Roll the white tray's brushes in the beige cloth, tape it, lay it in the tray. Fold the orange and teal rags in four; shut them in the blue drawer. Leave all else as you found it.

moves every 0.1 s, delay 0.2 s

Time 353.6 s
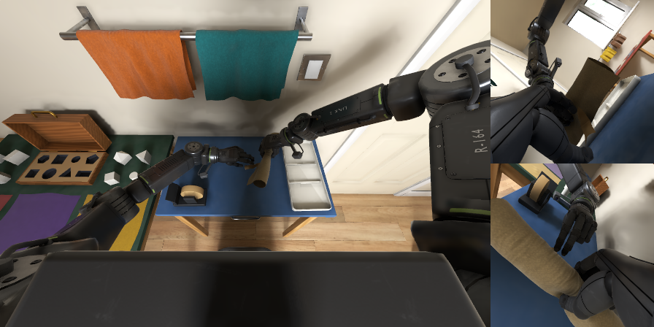C558 R523633344500600500404500528007t514529603i520548605m505547605r492536547l482535543e585535307 L502637339572569509431571517050t513492604i520429605m506429606r492466555l482467550e415602282 E500558

hold
hold
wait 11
R500497497 L494493499501500501500t500502500i500498500m500498500
R500494495500500501500 L487486500502500502500t500506500i500494500m500494500e485489502
R500490493501500502500 L478475500502500504500
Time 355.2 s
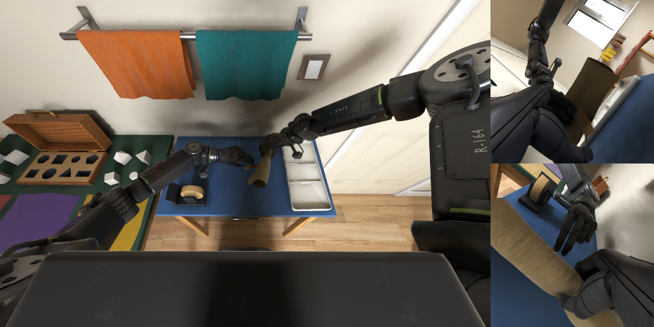C558 R523633344500600500404500528006t514529603i520548605m505547605r492536547l482535543e585535307 L502637338572569509431571517050t513492604i520429605m506429606r492466555l482467550e415602282 E500558

R499487491501500504500 L473469500500500506500
R500485491501500504500 L476466501496499508500
R500484492501500505500 L482469500490498510500
R501487495 L490476500484497509500
R501490497501500503500 L494483501481496507500
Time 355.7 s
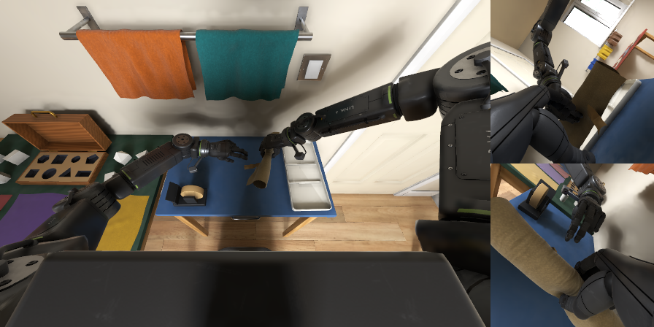C558 R523628342495600501404495528006t514529603i520548605m505547605r492536547l482535543e590533305 L492626339566574509425565515062t513498604i520424605m506424606r492466555l482467550e403592283 E500558

R501492498 L497489501479496505500
R501493498500500502500 L498492501478495504500e499486511
R500494498 L499493501478495504500
R500495498 L499494501478494504500
R500496498 L499495501478494504500
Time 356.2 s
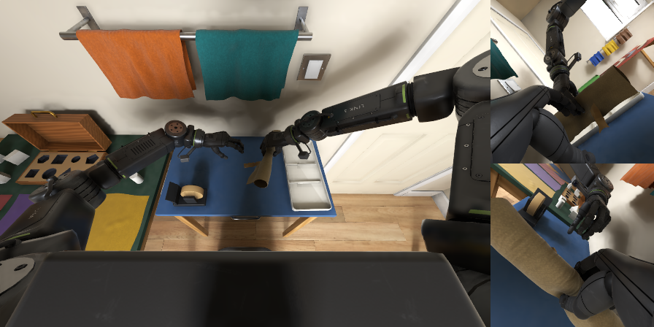C558 R523624341491600502404491528006t514529603i520548605m505547605r492536547l482535543e593532302 L490620339558580487419557490062t513498604i520424605m506423606r492466555l482467550e401585287 E500558

R500496498500500501500 L499495500478494504500
R500495498 L499495500478494504500
R500495498501500501500 L499495500478494504500
R501495498 L500496500478494504500
R501496499501500501500 L500496501478494504500
